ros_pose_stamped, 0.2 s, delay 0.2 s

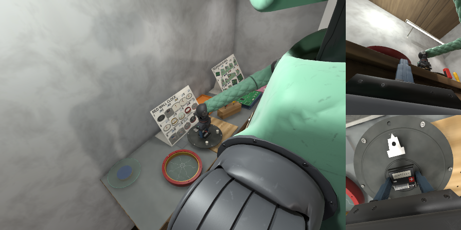R 570 -366 51, 0 0 -100, -1 -100 0, 63. L 378 -92 -35, 46 -13 88, -27 -96 0, 0. Base. Camera 68 314 888, 61 -52 -60, -72 -67 -16
right_pose: {position: {x: 0.5702, y: -0.3655, z: 0.0511}, orientation: {x: -1.000, y: 0.004, z: 0.001, w: 0.000}}
right_gripper: {position: 0.0625}
left_pose: {position: {x: 0.3776, y: -0.0924, z: -0.0350}, orientation: {x: 0.245, y: -0.035, z: 0.960, w: 0.130}}
left_gripper: {position: 0.0000}
base: {forward: 0.0000, left: 0.0000, turn_left: 0.000}

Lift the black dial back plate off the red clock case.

right_pose: {position: {x: 0.5707, y: -0.3659, z: 0.0513}, orientation: {x: -1.000, y: 0.004, z: 0.001, w: 0.000}}
right_gripper: {position: 0.0785}
left_pose: {position: {x: 0.3777, y: -0.0925, z: -0.0351}, orientation: {x: 0.245, y: -0.035, z: 0.960, w: 0.130}}
base: {forward: 0.0001, left: 0.0001, turn_left: 0.000}
